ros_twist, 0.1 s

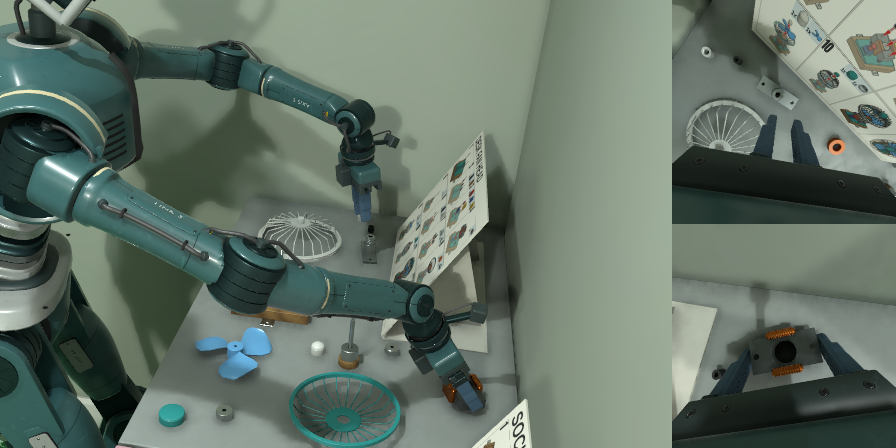R 690 -207 23, 55 8 -83, 14 -99 0, 88. L 584 239 112, 17 5 -98, 25 -97 0, 22. Base. Camera 274 -1269 882, 15 87 -46, 99 -13 8

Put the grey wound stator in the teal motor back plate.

right_twist: {linear: {x: 0.000, y: -0.001, z: 0.020}, angular: {x: 0.00, y: 0.00, z: 0.00}}
right_gripper: {position: 0.078}
left_twist: {linear: {x: 0.000, y: 0.000, z: 0.000}, angular: {x: 0.00, y: 0.00, z: 0.00}}
left_gripper: {position: 0.022}
cmd_vel: {linear: {x: 0.000, y: 0.000}, angular: {z: 0.00}}
